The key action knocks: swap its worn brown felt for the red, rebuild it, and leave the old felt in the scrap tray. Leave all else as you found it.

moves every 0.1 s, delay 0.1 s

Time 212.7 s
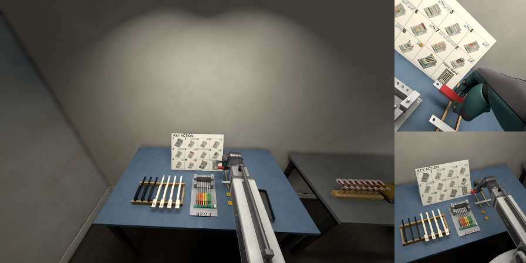C534 R547681407500600500502500600015t515531622i524560622m506561624r492529572l484530562e551630355

B476548500
B477547500
B478544500
B480540500
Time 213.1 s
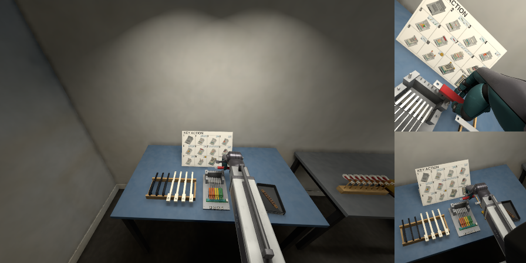C534 R545682407500600500501500600015t515531622i524560622m506561624r492529572l484530562e550632355

B484533500
B488525500
B491517500
B495509500
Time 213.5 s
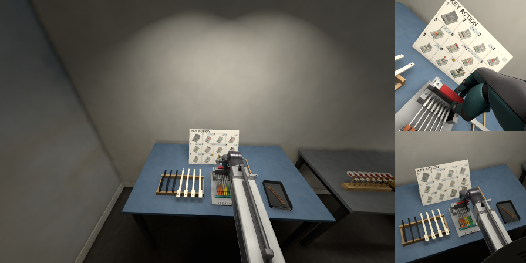C534 R548680409501600500502500600015t515531622i524560622m506561624r492529572l484530562e552629357

hold
hold
hold
hold
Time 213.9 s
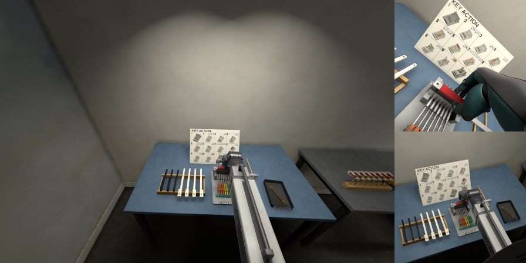C534 R549680409500600500502500600015t515531622i524560622m506561624r492529572l484530562e551629357

R501508501
R502517502
R502525502
R502527501
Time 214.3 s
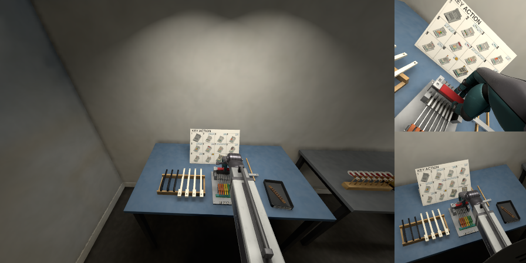C534 R549685409500600500502500600015t515531622i524560622m506561624r492529572l484530562e551632357

R501523500
R501514500
R500506500
hold
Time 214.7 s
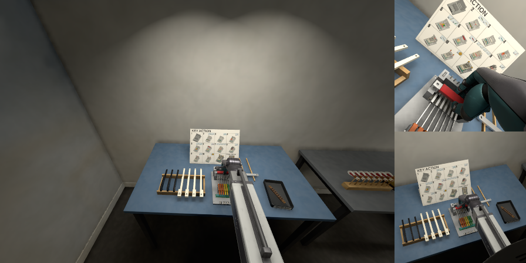C534 R549693409500600500502500600015t515531622i524560622m506561624r492529572l484530562e551640357

hold
R501500501
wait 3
R500502500
R500504500
R501504500
